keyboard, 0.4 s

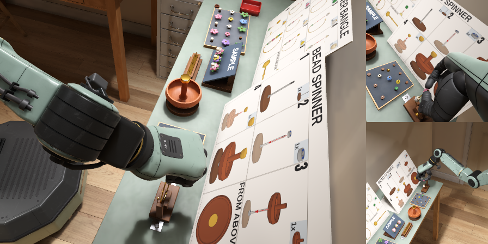R 15 483 250, -4 99 12, 99 2 17, 1, tips 22 42 129, 25 69 131, 8 54 76, -14 51 67. Camera 598, 6 80 60, 100 -8 0

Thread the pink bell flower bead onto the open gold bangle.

> a1 f6 w1 x1
